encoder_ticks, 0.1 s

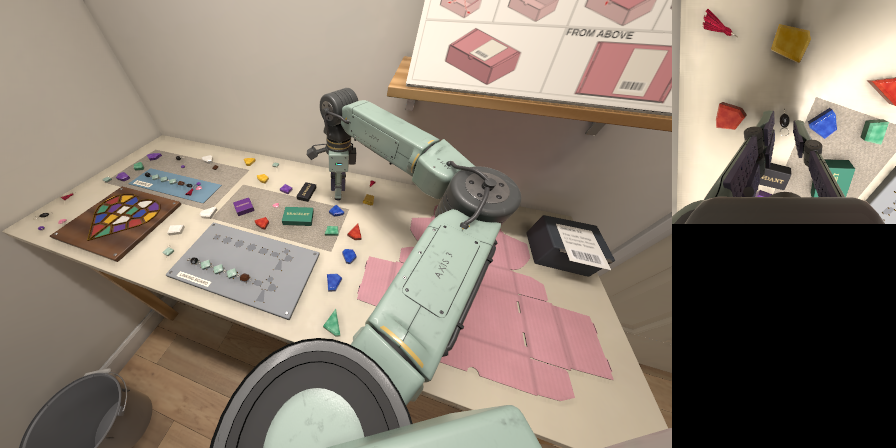R joints 57 98 -86 86 -82 94 -49, 780 -131 821, 0 0 -100, -98 20 0, 24. Torso joints 565. Base. Head -11 49. Camera 233 -15 1292, 65 -13 -75, -20 -98 0
2695,3162,1068,3028,1110,3118,1493,24,565,0,0,2048,1919,2600

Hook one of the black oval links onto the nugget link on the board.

2696,3160,1065,3032,1107,3116,1499,24,565,0,0,2048,1920,2600
